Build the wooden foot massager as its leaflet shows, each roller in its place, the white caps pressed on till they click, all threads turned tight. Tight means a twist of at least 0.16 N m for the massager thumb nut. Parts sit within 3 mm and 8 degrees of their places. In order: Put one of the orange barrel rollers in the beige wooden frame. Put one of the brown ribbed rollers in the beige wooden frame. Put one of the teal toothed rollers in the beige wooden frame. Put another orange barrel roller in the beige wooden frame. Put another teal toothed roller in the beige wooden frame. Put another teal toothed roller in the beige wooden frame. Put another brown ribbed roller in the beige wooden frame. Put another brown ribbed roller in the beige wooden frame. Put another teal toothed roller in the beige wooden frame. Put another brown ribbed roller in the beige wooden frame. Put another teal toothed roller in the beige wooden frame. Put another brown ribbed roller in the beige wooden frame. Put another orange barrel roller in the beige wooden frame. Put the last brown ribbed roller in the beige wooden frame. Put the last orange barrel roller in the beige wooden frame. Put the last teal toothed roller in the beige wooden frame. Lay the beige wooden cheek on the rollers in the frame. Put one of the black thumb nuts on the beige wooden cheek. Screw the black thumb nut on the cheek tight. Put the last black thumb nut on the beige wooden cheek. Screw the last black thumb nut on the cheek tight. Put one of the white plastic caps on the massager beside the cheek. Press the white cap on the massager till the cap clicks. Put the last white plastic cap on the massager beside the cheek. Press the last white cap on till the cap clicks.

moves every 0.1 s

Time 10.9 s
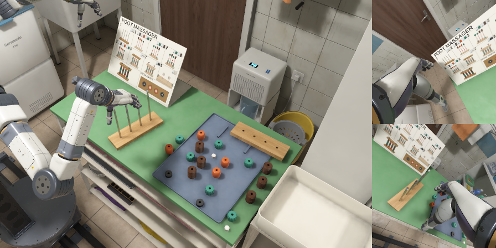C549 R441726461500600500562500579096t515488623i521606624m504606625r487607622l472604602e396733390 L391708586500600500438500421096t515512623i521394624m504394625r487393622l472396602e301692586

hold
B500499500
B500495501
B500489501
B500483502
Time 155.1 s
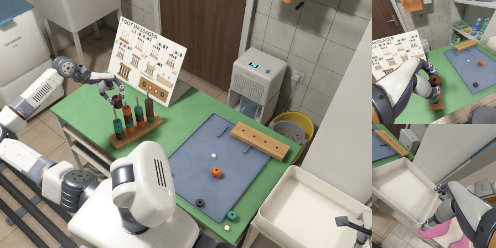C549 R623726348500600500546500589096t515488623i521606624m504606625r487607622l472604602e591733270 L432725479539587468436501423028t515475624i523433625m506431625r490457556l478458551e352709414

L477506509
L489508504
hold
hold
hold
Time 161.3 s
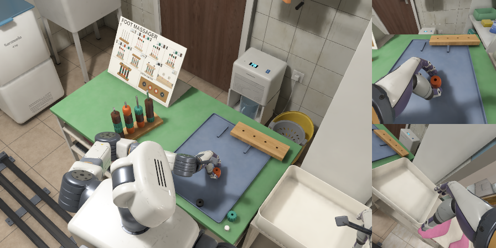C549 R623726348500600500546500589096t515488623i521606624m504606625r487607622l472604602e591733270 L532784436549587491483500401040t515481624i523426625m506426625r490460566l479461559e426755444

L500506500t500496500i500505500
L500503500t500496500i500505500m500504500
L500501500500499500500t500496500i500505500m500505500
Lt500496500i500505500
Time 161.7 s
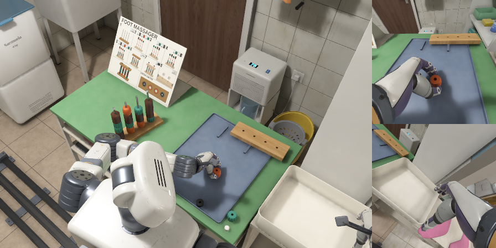C549 R623726348500600500546500589096t515488623i521606624m504606625r487607622l472604602e591733270 L532785436549587492484500401031t515477624i524432626m506431625r490460566l479461559e426756443

Lt500501500i500501500m501500500
Lt500494499i500502499m500501499
L500500500t501489497i499504498m500504498r500500497l500500498
L500498500t501485496i499506498m500506498l501500497
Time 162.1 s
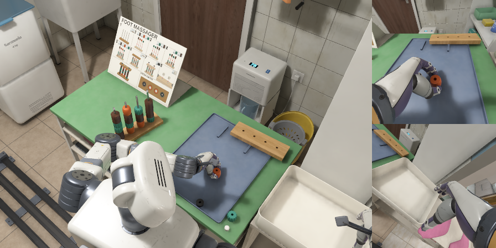C549 R623726348500600500546500589096t515488623i521606624m504606625r487607622l472604602e591733270 L532785436549587492484500401029t515475624i524433625m506431625r490460564l479461558e426756443

L500489500r500500497
L499478501i499507499m500507498r500500497l501499497e502489507
L492467506t501490498i499506499r500500497e497482510
L483462513500499500500t501493499i500505499m499506498l500500498e488478512
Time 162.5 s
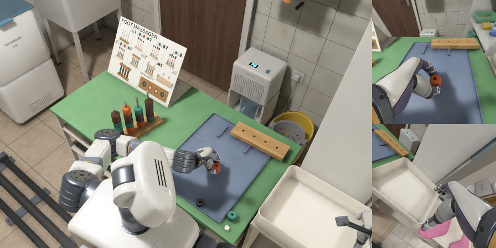C549 R623726348500600500546500589096t515488623i521606624m504606625r487607622l472604602e591733270 L530776437549587492484500401028t515475624i523433625m506431625r490460561l479460555e427753445

L471463522500497500500t501492499r500500497l500500498e474478511
L463468528500496500500l500500498e463479508
L458472532500496500500m500504499r500499497l500499498e455479505
L457472533500496500500e453478502
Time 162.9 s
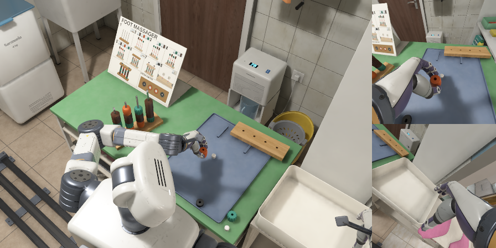C549 R623726348500600500546500589096t515488623i521606624m504606625r487607622l472604602e591733270 L515763448550587494489500401028t515476624i524433625m506431625r490460558l479460553e414744448

L457472533500496500500e452477499
L457472532500496500500r499499499l500499499e453476496
L457473532500496500500
L457472532500496500500
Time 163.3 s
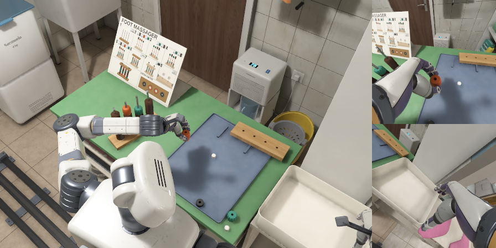C549 R623726348500600500546500589096t515488623i521606624m504606625r487607622l472604602e591733270 L498752461550586497495500400028t515475624i524433625m506431625r490459557l478459552e395735447

L458472532500496500500m500505498r500498499l500499499
L458473532500496501500
L457473532500496500500
L457473532500496500500e465477482
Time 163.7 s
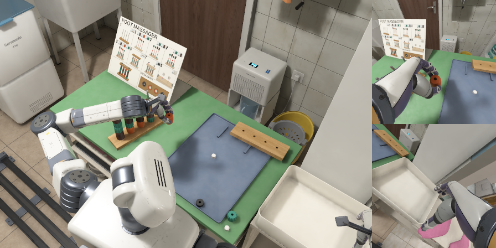C549 R623726348500600500546500589096t515488623i521606624m504606625r487607622l472604602e591733270 L482741473550587500500500400028t515476624i524433625m506431625r490457556l478458551e380727441

L456474533500496500500
L456475533500496500500
L455478534500496500500
L455481534500496500500
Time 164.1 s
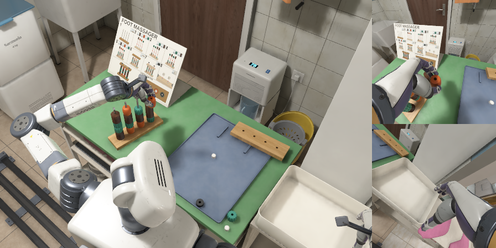C549 R623726348500600500546500589096t515488623i521606624m504606625r487607622l472604602e591733270 L464732486550587502505500400028t515476624i524433625m506431625r490457556l478458551e368720433

L456484533500496500500
L460488530500496500500
L470497523
L482506514501498500500
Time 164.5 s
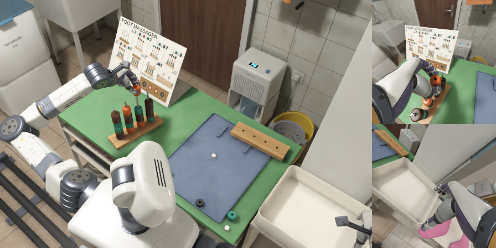C549 R623726348500600500546500589096t515488623i521606624m504606625r487607622l472604602e591733270 L450729497550586504509499400028t515476624i524433625m506431625r490457556l478458551e362716428

L492508506t500490498i499504499
hold
hold
hold
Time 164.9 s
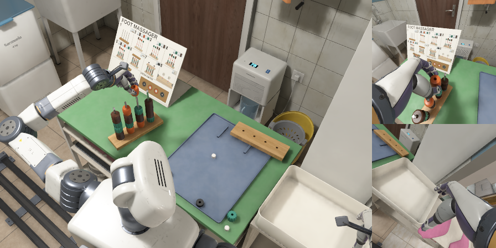C549 R623726348500600500546500589096t515488623i521606624m504606625r487607622l472604602e591733270 L448730498550586505510500401028t515475624i524433625m506431625r490457556l478458551e361716426

L501502500501500499500
L501504500501500498500
L501506500502500498500
L501507501502500498500
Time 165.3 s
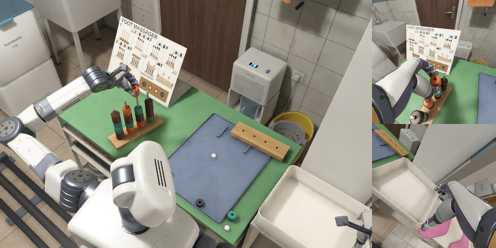C549 R623726348500600500546500589096t515488623i521606624m504606625r487607622l472604602e591733270 L449732498552585507510502401028t515475624i524433625m506431625r490457556l478458551e360716425

L501508501
L501509500
L500512500
L500517500
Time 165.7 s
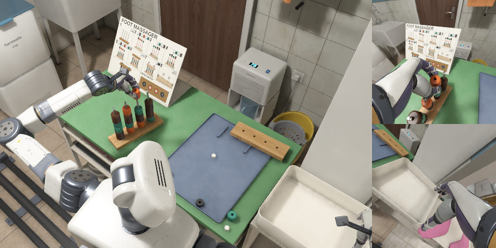C549 R623726348500600500546500589096t515488623i521606624m504606625r487607622l472604602e591733270 L449736498552585507510503401028t515475624i524433625m506431625r490457556l478458551e359716424

L500526500
L500533500
L500533500
L499526500
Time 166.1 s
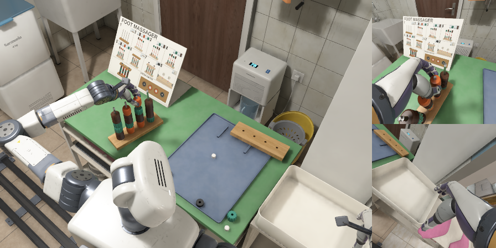C549 R623726348500600500546500589096t515488623i521606624m504606625r487607622l472604602e591733270 L449748498552585507510503401028t515475624i524433625m506431625r490457556l478458551e358717422

L500514499
hold
L500500500
hold
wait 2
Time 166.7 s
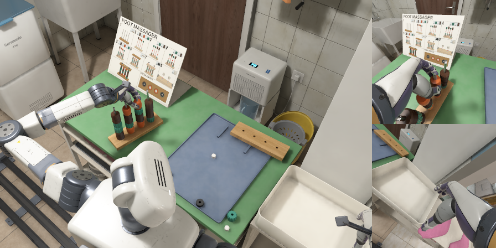C549 R623726348500600500546500589096t515488623i521606624m504606625r487607622l472604602e591733270 L449750498552585507510503401028t515475624i524433625m506431625r490457556l478458551e357717422

L500500500t501493498i499503499m500504499
Lt500498500i500501500m500501500
Lt500501500i500499500m500499500
L500497500t500503500i500497500m500497500
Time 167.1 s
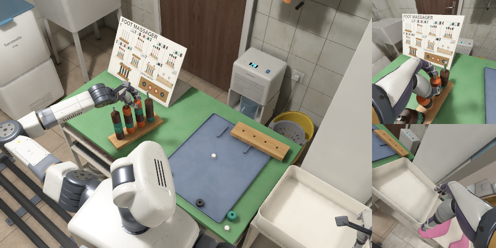C549 R623726348500600500546500589096t515488623i521606624m504606625r487607622l472604602e591733270 L449750498552585507510503401031t515477624i524432625m506430625r490457556l478458551e357717422

L500488500t500505500i500495500m500495500
L500477500t500509500i500489500m500490500r500502504l501502503
L501465500t500507500i500491500m500493500r500501504l500501503
L502459498500501500500r500502507l501502506
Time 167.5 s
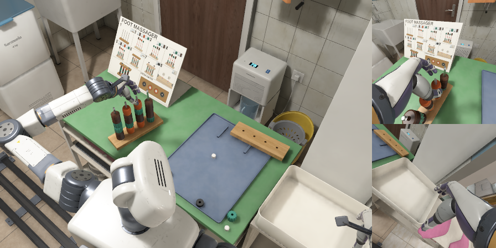C549 R623726348500600500546500589096t515488623i521606624m504606625r487607622l472604602e591733270 L449740498553585508510503401048t515485624i524422625m506421625r490459559l478459553e358716423

L512465487500504500500l500501503
L523479474500507500500r500500504l501502503e505498507
L533497463499510500500r500500502l501501503
L537507459499512500500r500500502
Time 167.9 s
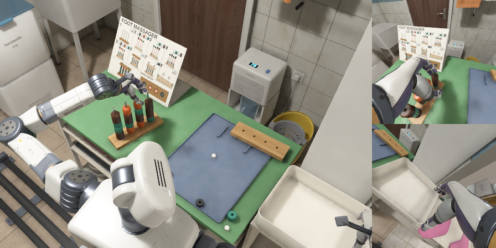C549 R623726348500600500546500589096t515488623i521606624m504606625r487607622l472604602e591733270 L459734487553585502500502400049t515485624i524421625m506421625r490459564l479461558e360716425

L539514456499513501500r500500502
L539514456500513501500r500500502l500500501
L539515456500513500500
L539514457499512500500
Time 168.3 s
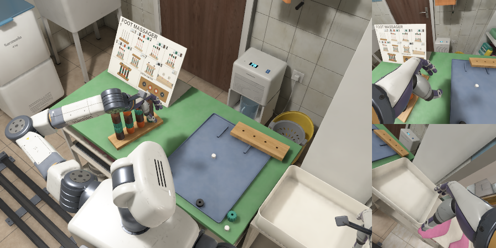C549 R623726348500600500546500589096t515488623i521606624m504606625r487607622l472604602e592733270 L474739470552585493483502402049t515486624i524421625m506421625r490459566l479461559e365720430

L539514456499512500500
L540514456499512501500
L539514457500513501500e532515521
L540514457500513500500
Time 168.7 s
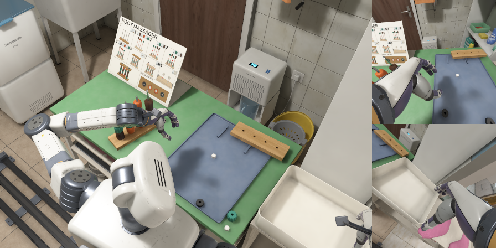C549 R623726348500600500546500589096t515488623i521606624m504606625r487607622l472604602e592733270 L489745453549586484467501406049t515486624i524421625m506421625r490459566l479461559e375727438

L539516456500513500500
L539518456499512500500
L538519457500512501500
L539520457500512500500
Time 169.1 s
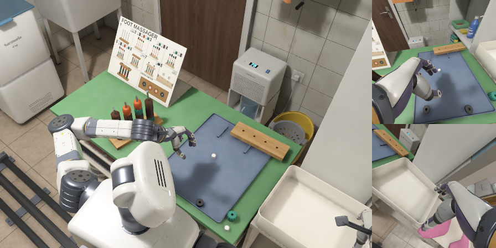C549 R623726348500600500546500589096t515488623i521606624m504606625r487607622l472604602e592733270 L505752436545586476451501413049t515486624i524421625m506421625r490459566l479461559e391735445

L538521457500512500500e547521509
L538522457500512500500e548520506
L538521458500513501500
L538521458500513501500
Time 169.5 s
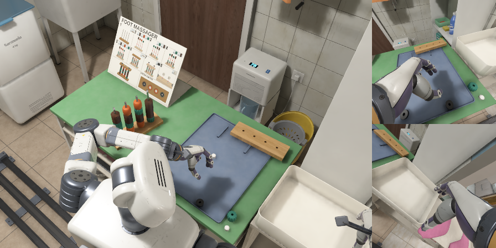C549 R623726348500600500546500589096t515488623i521606624m504606625r487607622l472604602e591733270 L520760419539586469437500422049t515486624i524421625m506421625r490459566l479461559e410743448

L538521458500512500500
L538521458500512500500
L538521457500512500500e548515491
L537521458500512500500e545512490
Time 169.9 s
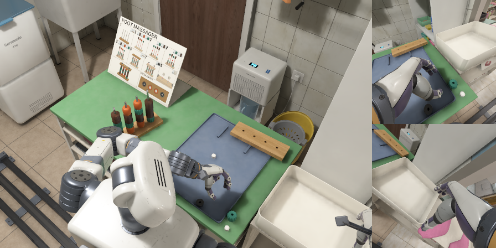C549 R623726348500600500546500589096t515488623i521606624m504606625r487607622l472604602e591733270 L535768402533587463425500434049t515486624i524421625m506421625r490459566l479461559e429751446

L534523462500511500500
L528526469500510500500
L518527480500506500500
L508526490
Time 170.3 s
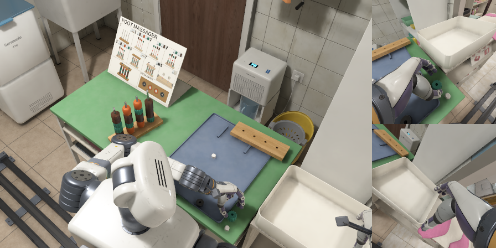C549 R623726348500600500546500589096t515488623i521606624m504606625r487607622l472604602e591733270 L545778391528587459418500443049t515486624i524421625m506421625r490459566l479461559e442756441

L501516498
L499507500
L500501501
hold
hold
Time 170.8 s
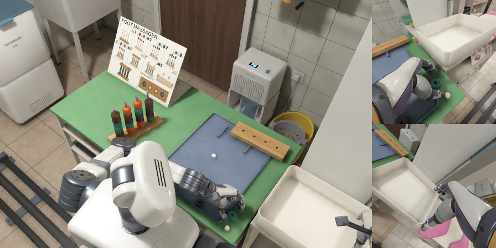C549 R623726348500600500546500589096t515488623i521606624m504606625r487607622l472604602e591733270 L545781391529587459418500442049t515486624i524421625m506421625r490459566l479461559e441758440

L499507500t500495500i500505500m500505500
L499515500
L499517500t500495500
L499512501t500496500i500504500m501505500
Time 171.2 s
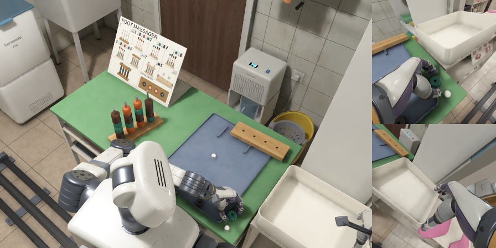C549 R623726348500600500546500589096t515488623i521606624m504606625r487607622l472604602e591733270 L545786391529587459418500442040t515481624i524426625m506426625r490459566l479461559e440761439

L499507500t500496500i500504500m501505500
L500503500t500496500i500504500m500505500e500498501
Lt500496500i500504500m500505500
Lt500496500i500504500m500505500
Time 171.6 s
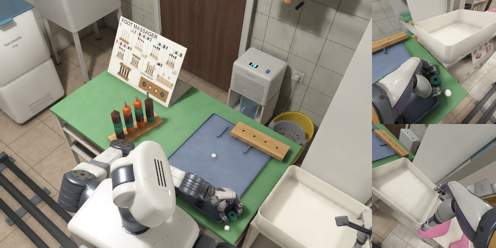C549 R623726348500600500546500589096t515488623i521606624m504606625r487607622l472604602e591733270 L544787391529587459418500442032t515478624i524430625m506431625r490459566l479461559e439760439

Lt500501500i500504500m500499500
Lt500497499i499500500m500501499
Lt501491498i499502499m500504498r500500498l500499499
L500498500t501485497i499504499m500507498r500500497l501500497
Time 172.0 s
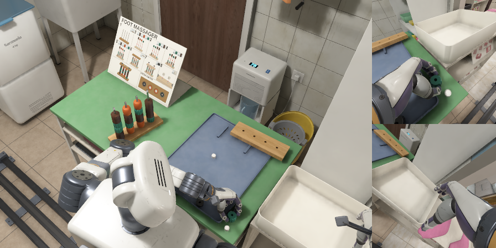C549 R623726348500600500546500589096t515488623i521606624m504606625r487607622l472604602e591733270 L544787391529587459418500442031t515477624i523431625m507431625r490459566l479461559e439760439

L500489500t501489498m500506499
L499478502r500500497l501500497
L494468509r500500497l501500497
L486464519t500491498
